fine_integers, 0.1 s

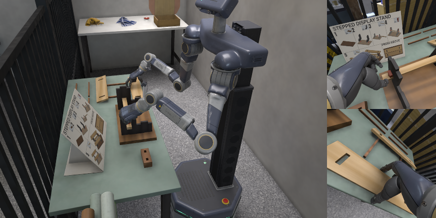R 383 -519 16, 1 0 -100, 100 -2 1, 94, tips 15 -9 124, 23 97 127, 6 102 125, -10 40 66, -22 39 60. L 501 60 154, -1 -47 -88, -100 3 0, 25, tips 15 -19 124, 15 -75 125, 7 -44 74, -10 -40 66, -21 -39 59. Base. Camera 592 1148 916, -20 -81 -55, -97 24 0
38335,-51925,1576,22402,21954,75,9360,1504,-872,12390,2333,9736,12681,609,10240,12550,-968,4030,6600,-2152,3901,5988,50137,5987,15366,19149,-19790,4758,2516,1486,-1901,12441,1519,-7456,12535,666,-4378,7443,-969,-4041,6636,-2097,-3947,5937,0,0,0

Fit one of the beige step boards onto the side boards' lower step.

38291,-51957,1272,22402,21930,77,9357,1521,-888,12387,2365,10189,12518,606,10252,12484,-967,3989,6654,-2135,3900,5997,50122,5984,15366,19146,-19788,4769,2508,1510,-1881,12444,1535,-7450,12540,666,-4380,7456,-972,-4044,6638,-2158,-3943,5902,5,-2,-1
